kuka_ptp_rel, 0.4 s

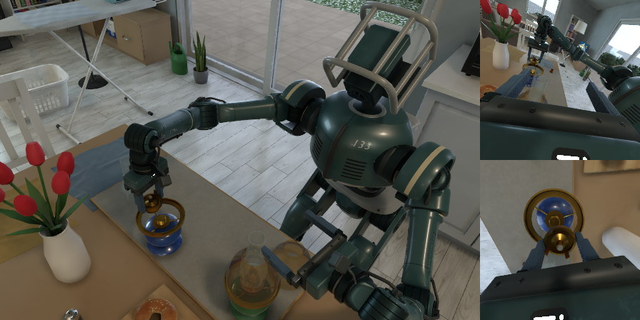R joints 91 27 -68 57 -103 109 -79, 597 -241 185, 1 -1 -100, 96 29 1, 58. L joints 52 27 -7 90 -64 89 -31, 485 139 330, -3 -100 -7, -98 2 18, 110. Torso joints 263. Base. Camera 857 386 880, -52 -56 -64, -76 65 4

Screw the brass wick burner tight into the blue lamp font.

R: PTP_REL {A1 -0.54, A2 1.78, A3 -5.14, A4 4.96, A5 3.68, A6 -3.79, A7 0.97}
R: GRIP(47.7)
L: PTP_REL {A1 -0.19, A2 0.02, A3 0.04, A4 0.07, A5 0.01, A6 0.00, A7 -0.12}
SET_torso({t1 1.2})
